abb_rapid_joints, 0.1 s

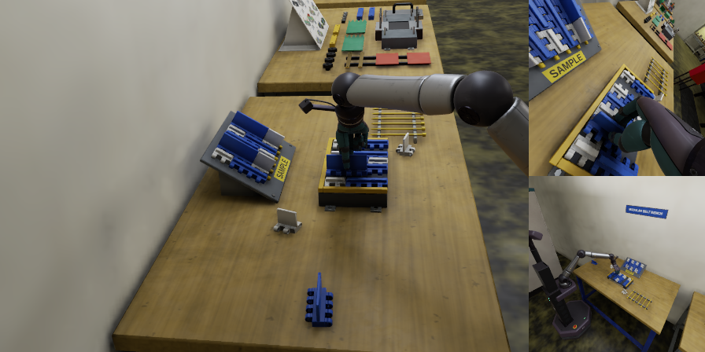R joints 14 47 -33 59 1 62 52, 577 -377 79, -3 16 -99, 4 -99 -16, 1, tips 15 38 125, 24 55 125, 6 54 126, -10 42 56, -22 41 51. Torso joints 531. Base. Camera 471 1023 766, 20 -87 -45, -98 -18 -8
MoveAbsJ [14.3,47.1,-33.2,59.1,1.1,62.0,52.0], vmax, fine, tool0;
g_MoveTo 1.1;
Set_thumb [15.3,38.0,124.6];
Set_index [24.1,54.5,125.3];
Set_middle [5.6,53.8,125.6];
Set_ring [-10.0,42.1,56.3];
Set_little [-21.7,41.4,50.9];
Set_torso [530.8];
Set_base [0.0,0.0,0.0];

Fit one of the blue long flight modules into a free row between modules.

MoveAbsJ [8.3,46.5,-37.5,65.1,-3.4,55.3,57.2], vmax, fine, tool0;
g_MoveTo 0.0;
Set_thumb [17.0,53.6,118.5];
Set_index [22.0,47.6,122.7];
Set_middle [5.4,46.0,121.4];
Set_ring [-10.1,42.3,56.0];
Set_little [-21.3,41.4,50.9];
Set_base [0.0,-0.1,0.0];
